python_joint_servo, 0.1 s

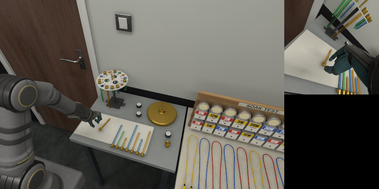R joints -3 20 -1 133 76 -10 -59, 440 -3 75, -10 2 -100, 95 -29 -10, 12, tips 13 22 104, 13 56 105, 5 37 62. Torso joints 579. Base. Camera -36 -402 847, 69 21 -69, 30 -95 1
arm.servo_j([-0.061, 0.354, -0.020, 2.314, 1.326, -0.181, -1.036])
arm.gripper.move(0.012)
arm.move_thumb(0.013, 0.022, 0.104)
arm.move_index(0.013, 0.056, 0.105)
arm.move_middle(0.005, 0.037, 0.062)
torso.move(0.579)
base.move(0.000, 0.000, 0.000)

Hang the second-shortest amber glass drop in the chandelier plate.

arm.servo_j([-0.123, 0.360, 0.033, 2.346, 1.441, -0.419, -0.761])
arm.move_thumb(0.013, 0.023, 0.104)
arm.move_middle(0.005, 0.037, 0.063)
